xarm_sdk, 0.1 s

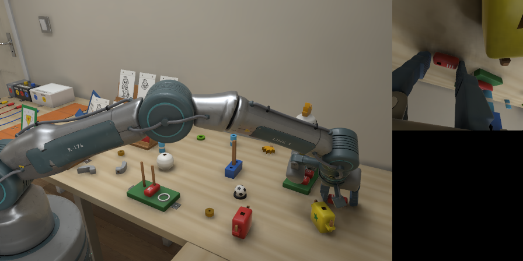R 825 -154 780, 36 39 -85, -73 68 1, 55. Camera 258 -709 1329, 29 86 -43, 94 -33 -3
arm.set_servo_cartesian([824.6, -154.0, 779.8, 179.6, 32.1, -133.3])
arm.set_gripper_position(521)

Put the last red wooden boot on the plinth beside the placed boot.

arm.set_servo_cartesian([826.3, -154.9, 779.8, 179.7, 32.2, -133.2])
